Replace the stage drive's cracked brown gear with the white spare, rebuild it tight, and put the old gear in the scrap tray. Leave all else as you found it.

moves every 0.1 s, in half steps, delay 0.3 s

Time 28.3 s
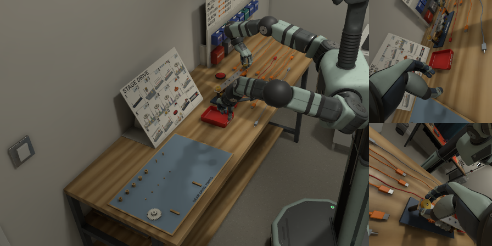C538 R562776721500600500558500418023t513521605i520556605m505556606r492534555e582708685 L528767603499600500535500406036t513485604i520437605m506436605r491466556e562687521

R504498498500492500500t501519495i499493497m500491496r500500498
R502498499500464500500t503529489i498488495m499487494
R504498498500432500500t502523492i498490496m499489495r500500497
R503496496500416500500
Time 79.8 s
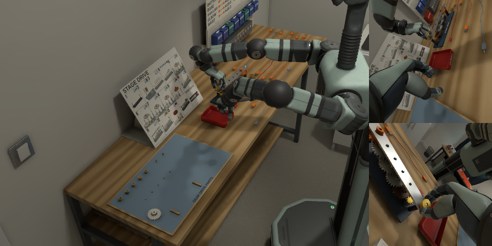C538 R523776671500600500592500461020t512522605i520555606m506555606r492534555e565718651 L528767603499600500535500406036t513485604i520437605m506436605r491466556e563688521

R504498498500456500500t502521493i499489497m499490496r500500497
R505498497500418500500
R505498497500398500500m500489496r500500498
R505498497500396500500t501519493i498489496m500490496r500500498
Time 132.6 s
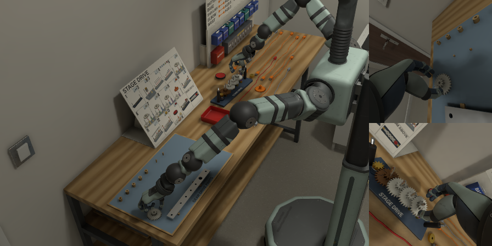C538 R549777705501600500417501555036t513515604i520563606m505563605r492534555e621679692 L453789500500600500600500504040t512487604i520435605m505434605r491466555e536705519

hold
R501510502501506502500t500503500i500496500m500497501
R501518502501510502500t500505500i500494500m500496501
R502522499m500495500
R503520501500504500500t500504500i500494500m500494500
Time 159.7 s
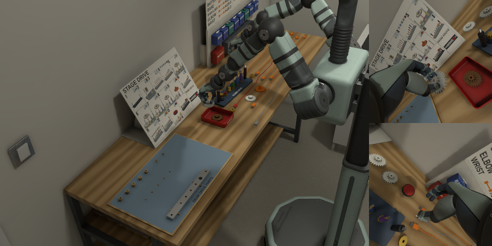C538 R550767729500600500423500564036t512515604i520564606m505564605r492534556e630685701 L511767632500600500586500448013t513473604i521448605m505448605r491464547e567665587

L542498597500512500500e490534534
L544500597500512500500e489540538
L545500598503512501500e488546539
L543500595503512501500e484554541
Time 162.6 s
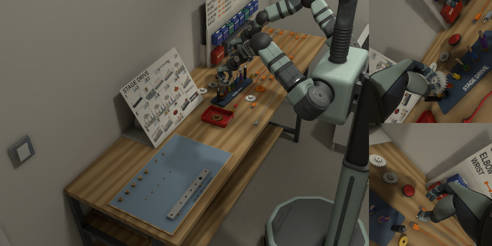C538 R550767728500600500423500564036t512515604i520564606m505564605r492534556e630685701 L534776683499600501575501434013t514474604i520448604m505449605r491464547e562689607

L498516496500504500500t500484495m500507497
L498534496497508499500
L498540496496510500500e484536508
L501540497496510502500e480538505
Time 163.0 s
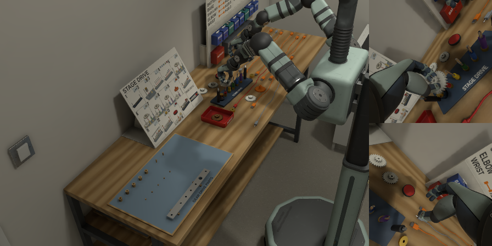C538 R550767728500600500423500564036t512515604i520564606m505564605r492534556e630685701 L534776683499600500575501433013t514474604i520448604m505449605r491464547e562689607

L501534497e485534505
L501524497
L500512496
hold
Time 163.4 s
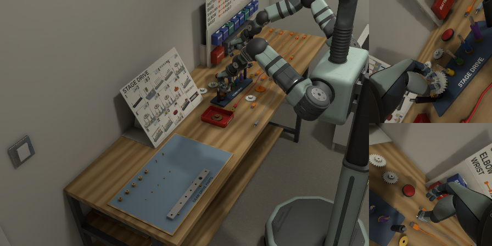C538 R550767728500600500423500564036t512515604i520564606m505564605r492534556e630685701 L533785683499600498570499428013t513474604i520449604m505449605r491464547e559695608

hold
hold
L501498497
Lt500487496i499507498m500506498
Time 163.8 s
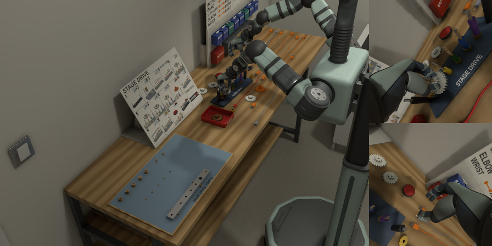C538 R550767728500600500423500564036t512515604i520564606m505564605r492534556e630685701 L533788683499600498570499428013t513474604i520449604m505449605r491464547e558698609

Lt500496499i500502499m500502499
Lt500501500i500499500m500499500
hold
Li499499500m500499500
Lt500501500
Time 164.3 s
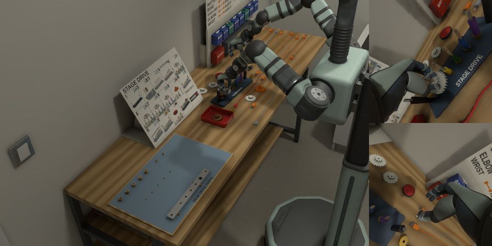C538 R550767728500600500423500564036t512515604i520564606m505564605r492534556e630685701 L533788683499600498570499428014t513475604i520448605m505449605r491464547e558698609

L501494497t500503500i499498500m500497500
L501468497t500507500i500493500m500491500r500501502
R497496495 L499442494t500511500i500487500m501486500r500501504
R482486484 L497426479t500510500r500501504
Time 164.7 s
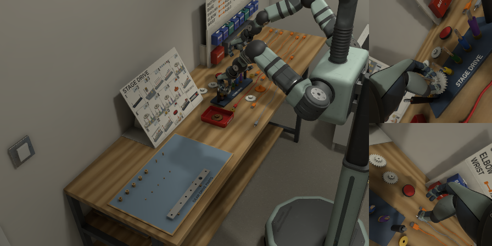C538 R550767728500600500423500564036t512515604i520564606m505564605r492534556e630685701 L533787683499600498570499428018t513477604i520446605m505447605r491464547e558698609

R461478470 L493428461501498497500t500506500i500494500m500494500r500501505
R437482457500502500500 L482452429501496497500t500502500r500501504
R420494447 L471482403500496500500r500501503
R411498443 L467496389500496500500r500500502
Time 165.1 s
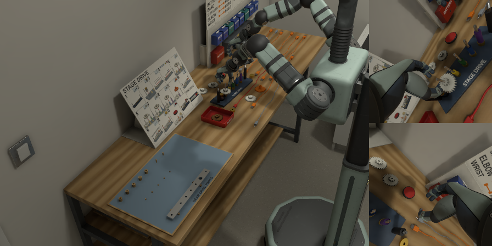C538 R547765727500600500423500564036t512515604i520564606m505564605r492534556e629684700 L533775681499600498570499429041t513487604i520434605m506434605r491465551e559691606

R413498444502502499500 L470498390500496500500
R416498445 L472498389500496500500
R416500445 L473498387500494500500
R417506447501502502500 L473498389e470490408
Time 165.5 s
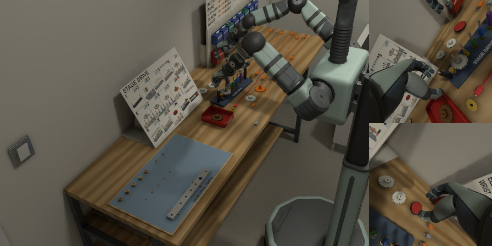C538 R530764716500600500424500565036t512515604i520564606m505564605r492534556e614686691 L526771661499600499572500431043t513488604i520433605m505433605r491466555e553680591

R421516451 L472500389499496498500
R442544461 L469500388499496498500
R466572474 L469498388500496500500
R487586491501502502500 L473498393500496500500
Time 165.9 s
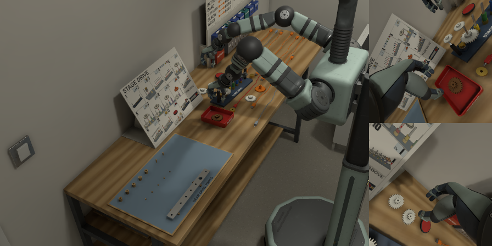C538 R511765705500600500425500566036t512515604i520564606m505564605r492534556e598694677 L520771637499600499574500433043t513488604i520433605m505433605r491466555e546675572

R500588500 L473498393500496500500
R505578502 L473498393500496500500
R504562500 L471498392498494501500
R504536500500502500500 L472498389e517532392
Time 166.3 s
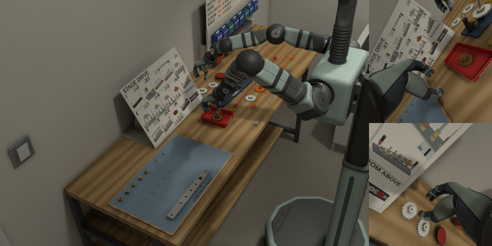C538 R503781701500600500425500567036t512515604i520564606m505564605r492534556e589710668 L512771613499600499576500436043t513488604i520433605m505433605r491466555e544675549

L473498391500496500500
L473500391500496500500
L475500397500496500500e540526426
R507498501 L478500411500496500500e539468488
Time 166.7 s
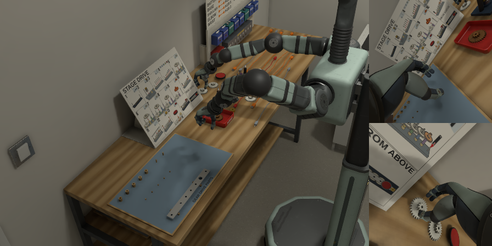C538 R503792701500600500426500567036t512515604i520564606m505564605r492534556e587720667 L505771589499600499579500438043t513488604i520433605m505433605r491466555e547679525

L481498423e530430539
L480496425498496501500e520438546
L478496413e514466529
L472498396500496500500e506482517
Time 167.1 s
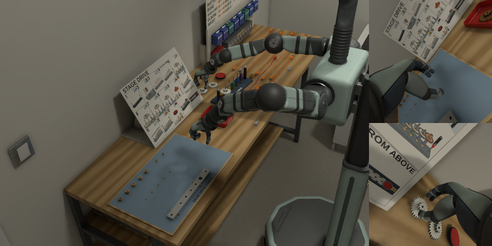C538 R503792700500600501426500567036t512515604i520564606m505564605r492534556e587720667 L499771568499600500580501440043t513488604i520433605m505433605r491466555e555682510

L471500388500494500500e496492515
L472500389500494500500e484502517
L473502391500496500500e476512514
L474510399500496500500e465524510
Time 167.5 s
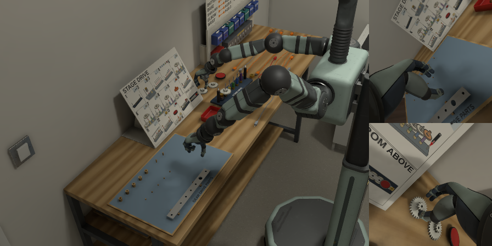C538 R504792701500600500426500567036t512515604i520564606m505564605r492534556e587720667 L493771549499600500582500442043t513488604i520433605m505433605r491466555e560672517

L482540425500494500500e449542509
L489572454e441558506
L496582478501496502500e450564497
L501570493501496502500
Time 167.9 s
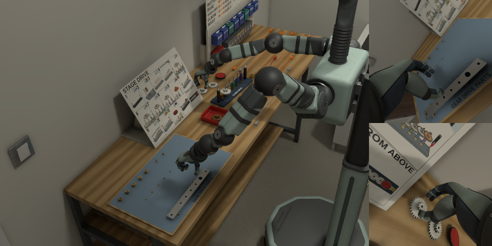C538 R504792701500600500426500567036t512515604i520564606m505564605r492534556e587720667 L487773526500600500584500445043t513488604i520433605m505433605r491466555e555674519

L504538500
hold
hold
hold
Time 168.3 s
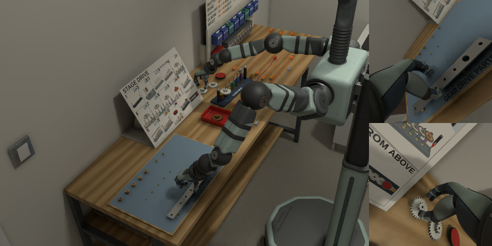C538 R503792701500600501426500567036t512515604i520564606m505564605r492534556e587720667 L485789522500600501585500448043t513488604i520433605m505433605r491466555e545686519

hold
hold
R507498501 L504498503
L504498505
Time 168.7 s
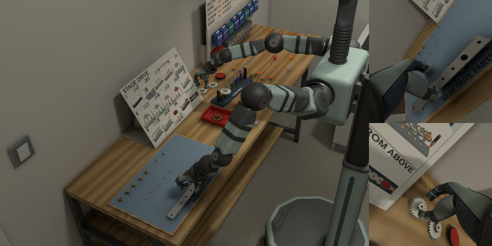C538 R504792701500600500426500567036t512515604i520564606m505564605r492534556e587720667 L486789522499600500585501448043t513488604i520433605m505433605r491466555e545687518

R507498501
hold
hold
R506508499500498500500t500502500i500497500m500499500 L503498501
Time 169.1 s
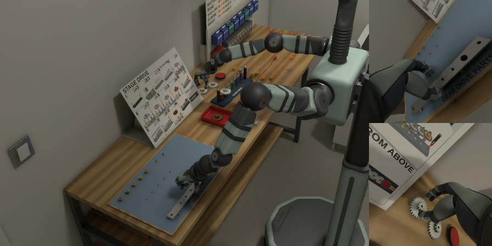C538 R504792701500600500426500567036t512515604i520564606m505564605r492534556e587720668 L486790522499600500585501448043t513488604i520433605m505433605r491466555e545687519

R508518498t500505500i500494500m500495500
R509522500
R506518499t500504500i500494500m500495500 L503496501
R505510497t500504500i500494500m500495500
Ri500494500m500495500
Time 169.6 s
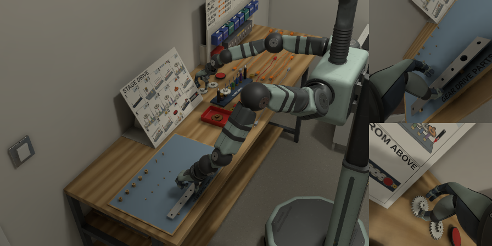C538 R504794701500600500425500566033t512516604i520561606m505562605r492534556e587721668 L486790522499600500585501448043t513488604i520433605m505433605r491466555e545687519

R506500499498498501500t500504500i500494500m500495500
Rt500504500i500498500m500495500
Rt500499500m500495500
Rm500497500
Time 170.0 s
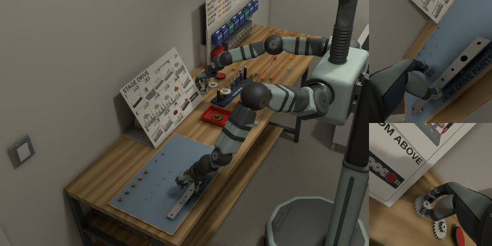C538 R504796700500600501425500567021t512521604i520554606m505556605r492534556e587723668 L486789522499600500585501448043t513488604i520433605m505433605r491466555e545687519

Rt501508498i499494498m500498498r500500499
Rt502517496i499491498m500496498r500500497
Rt502521494i498489497m500494497
R504496500t502521494m500493497 L503498501
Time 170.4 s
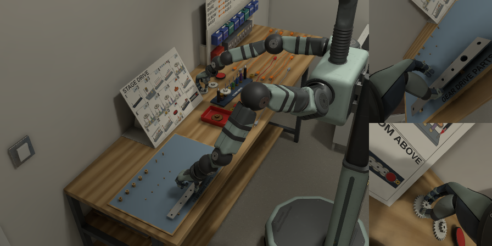C538 R504796701500600500425500566019t512521605i520552606m505551606r492534556e588722669 L486789522499600500585501448043t513488604i520433605m505433605r491466555e545687519

R504478500t502519494i498490496r500500498
R504454500t502518494i498489496m500492496r500500498
R505428502r500500498
R504412500
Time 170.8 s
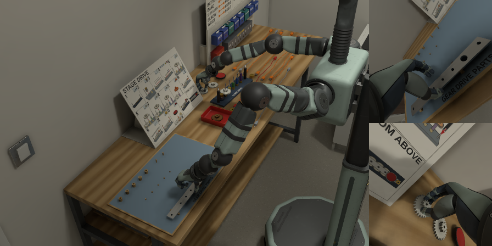C538 R504796700500600500425500566013t512525604i520551606m505551605r492534553e588722669 L486789522499600500585501448043t513488604i520433605m505433605r491466555e545687519

R507406501500498500500r500500498
R513410498e514448507
R539434493e530438530
R570454484500498500500r500501498e550422549
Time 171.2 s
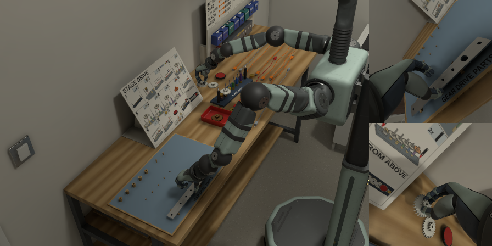C538 R504783701500600500425500566013t512525604i521550606m505551605r492534551e589711670 L485790522499600500585501448043t513488604i520433605m505433605r491466555e545687519

R594474475e564422556
R607488469500498500500e567438552
R609498468e564452545
R605506470499498498500r500501499e559462536
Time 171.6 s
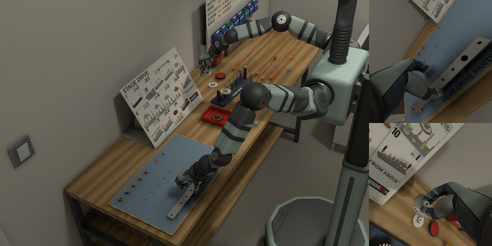C538 R511769699500600500424500565013t512525604i521550606m506551604r492534549e596696677 L485790522499600500585501448043t513488604i520433605m505433605r491466555e545687519

R574520478499498498500
R540536490499498498500
R514532498
hold
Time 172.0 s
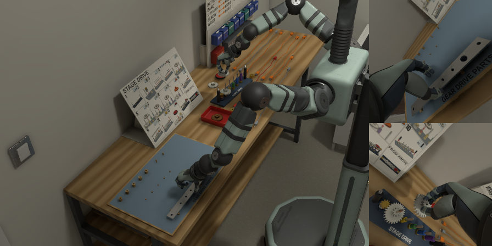C538 R534767692499600500423499564013t512525604i521550606m505551604r492535547e611684687 L486789522499600500585501448043t513488604i520433605m505433605r491466555e545687519

hold
hold
hold
hold
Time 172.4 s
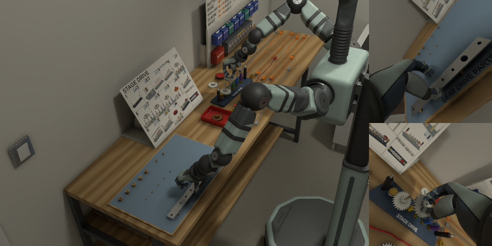C538 R538773691500600500422500563013t512525604i521550606m505551604r492536547e612685689 L485790522499600500585501448043t513488604i520433605m505433605r491466555e545687519

hold
R501500502
hold
R503498501
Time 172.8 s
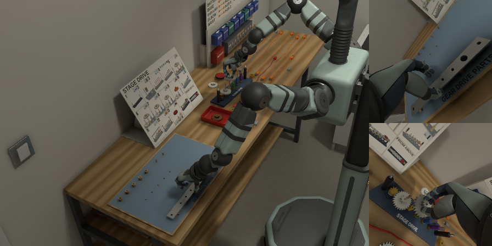C538 R539773691500600500422500563013t512525604i521550606m505551604r492536547e612685689 L486789522499600500585501448043t513488604i520433605m505433605r491466555e545687519

hold
hold
R501502502500496504500
R501504502500494504500
R504506503
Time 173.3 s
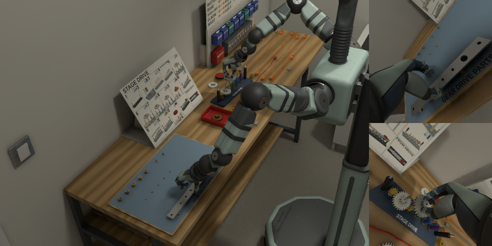C538 R538773691500600500422500563013t512525604i521550606m505551604r492536547e612685689 L485790522499600500585501448043t513488604i520433605m505433605r491466555e545687519

R503504501501498502500
R503508501
R504512500500498500500
hold
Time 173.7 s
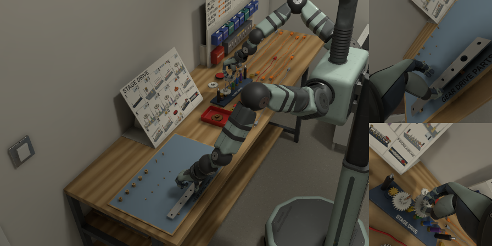C538 R538774691498600500421499561013t512525604i521550606m505551604r492536547e613685690 L486789522499600500585501448043t513488604i520433605m505433605r491466555e545687519

hold
hold
R504500498
R504492498498500501500
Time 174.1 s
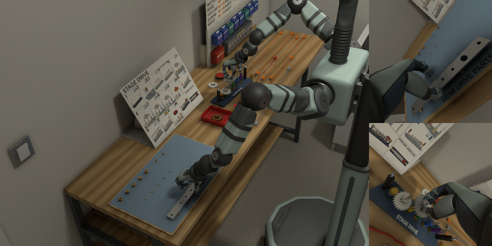C538 R538775691498600501420498560012t513525604i521550606m505551604r492536547e613686690 L486789522499600501585501448043t513488604i520433605m505433605r491466555e545687519

R504490498
hold
hold
Rt503517494m499493497
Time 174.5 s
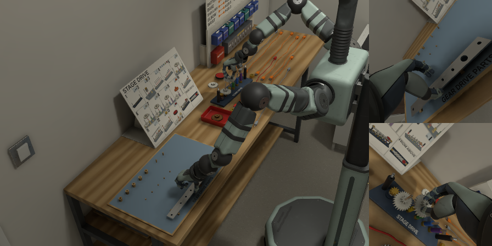C538 R538774691497600500420498560012t512525604i521550606m505551604r492536547e613686690 L485790522499600500585501448043t513488604i520433605m505433605r491466555e545687519

hold
R503500501
R503504501
R503508501
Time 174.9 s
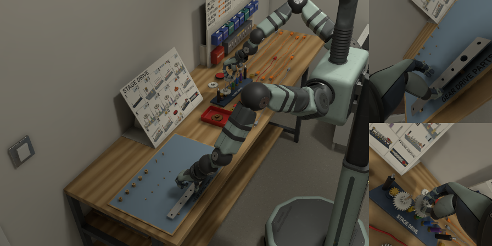C538 R538774691497600500420498560012t513525604i521550606m505551604r492536547e614685690 L486789522499600500585501448043t513488604i520433605m505433605r491466555e545687519

R502510499
R502508499
hold
hold
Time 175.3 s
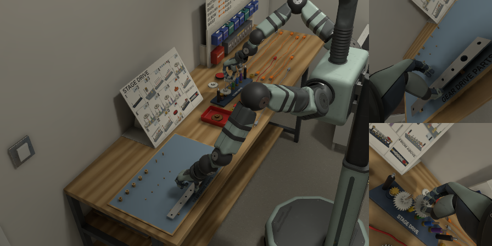C538 R538775691497600500420498560012t513525604i521550606m505551604r492536547e613686690 L485790522499600500585501448043t513488604i520433605m505433605r491466555e545687519

R504502500
R505522502500496500500
R505544502500492500500
R504546503499492503500
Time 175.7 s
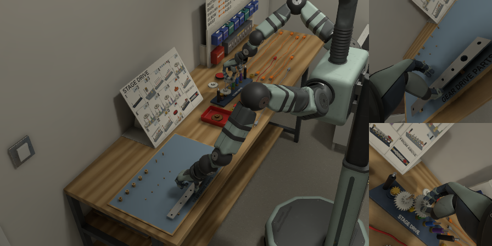C538 R538776690497600500420498560012t513525604i521550606m505551604r492536547e613686690 L485790522499600500585501448043t513488604i520433605m505433605r491466555e545687519

R504536503
R504520500
hold
hold
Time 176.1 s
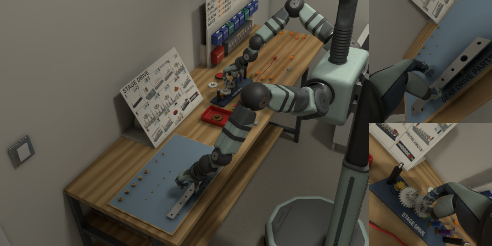C538 R538784691497600499417498556012t513525604i521550606m505551604r492536547e612691692 L485790522499600500585501448043t513488604i520433605m505433605r491466555e545687519

hold
hold
Rt501509498i498494498m500496499
Rt500500501i500500501m500499500
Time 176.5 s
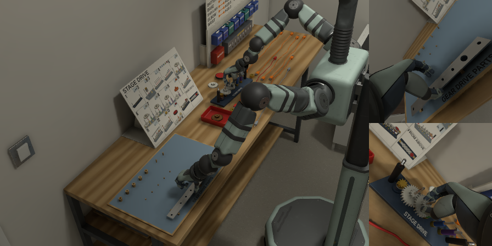C538 R539786691496600499417497556012t513525604i521550606m505551604r492536547e611692692 L486790522499600500585501448043t513488604i520433605m505433605r491466555e545687519

Rt500499500i500501500m500501500
hold
R503500501t500500499i500501499m500501499
R503494501m500501500
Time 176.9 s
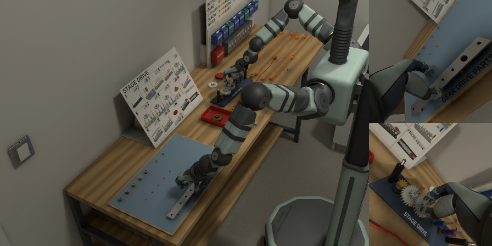C538 R538786691496600499417497556015t513524605i521552606m504551605r492536547e611692692 L485790522499600500585501448043t513488604i520433605m505433605r491466555e545687519

R503470501t500496500i500505500m500505500
R500446504t500491500i500512499m500511500r500499504
R488434517500506500500t500491500i499514499m501513500r500499505
R472438533501512497500t500495500i499507499m501507500r500500505
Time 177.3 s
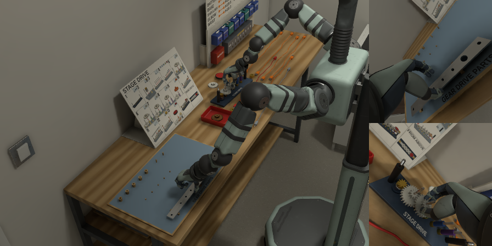C538 R539785691497600499417498556017t513523604i521553606m504553605r492536547e611692692 L485790522499600500585501448043t513488604i520433605m505433605r491466555e545687519

R452462556501514497500i499501500r500499505e478510486
R438486574499516498500m500499500r500499504
R435510577499518498500
R440524573502518499500
